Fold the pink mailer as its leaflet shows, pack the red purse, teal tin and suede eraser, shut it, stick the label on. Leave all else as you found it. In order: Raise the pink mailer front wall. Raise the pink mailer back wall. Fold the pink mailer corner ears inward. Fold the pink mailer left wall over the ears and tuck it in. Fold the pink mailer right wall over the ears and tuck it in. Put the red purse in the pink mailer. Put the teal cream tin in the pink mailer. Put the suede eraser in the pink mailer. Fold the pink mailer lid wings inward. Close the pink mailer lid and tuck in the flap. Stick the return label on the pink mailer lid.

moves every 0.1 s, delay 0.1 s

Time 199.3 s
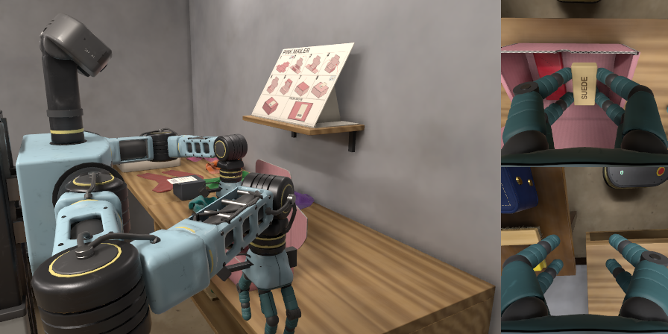C514 R505601396500600500456500590059t519463631i519538631m481538631r481462631e462551333 L487604503500600500454500589025t519520630i519479631m481480631r481521631e430556554

L504556504
L500553502
L499544501
L498530500
L498518500
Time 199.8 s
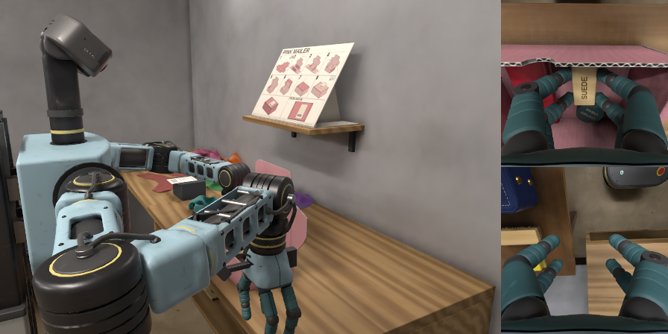C514 R505601396500600500456500590059t519463631i519538631m481538631r481462631e462551333 L488623504499600500454500589025t519520630i519479631m481480631r481521631e430565553

hold
hold
L499501501
hold
hold
hold
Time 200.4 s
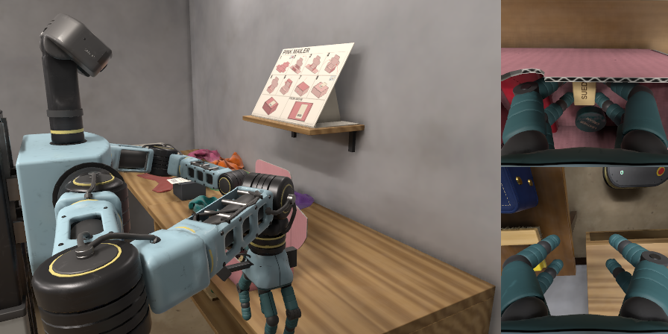C514 R505601396500600500456500590059t519463631i519538631m481538631r481462631e462551333 L488627504500600500454500589025t519520630i519479631m481480631r481521631e429567553

hold
hold
hold
L498499501
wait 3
Lt500493498i500512496m500511496r500489496
Lt500498500i500504499m500504499r500496499
Lt500501500i500499500m500499500r500501500
Lt500503500i500497500m500497500r500503500
Lt500503500i500497500m500497500r500503500
